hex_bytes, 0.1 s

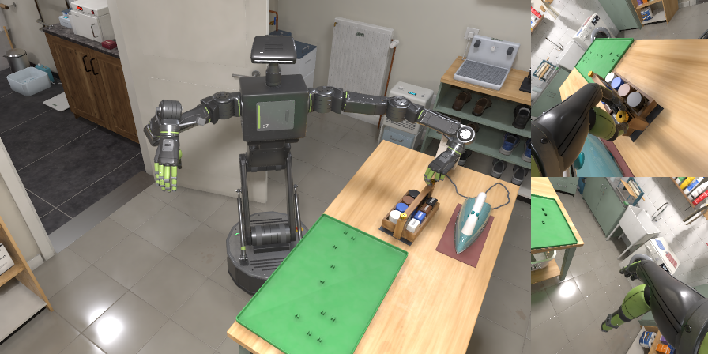R -297 906 1085, 0 100 0, -4 0 -100, 96, tips 15 -12 123, 21 106 124, 4 106 125, -13 107 122, -28 104 102. L 694 1125 1328, -1 100 -3, 85 3 52, 21, tips 14 -28 124, 23 -65 126, 6 -64 125, -10 -43 56, -22 -42 51. Base. Camera 1256, 0 64 77, 100 0 0

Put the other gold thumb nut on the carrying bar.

8008008008008008000008008008008008008008008008008008008008008008008008008007F97F265AADB80481A7FE8017E98028007E68008037FF80C7FE800813800800800
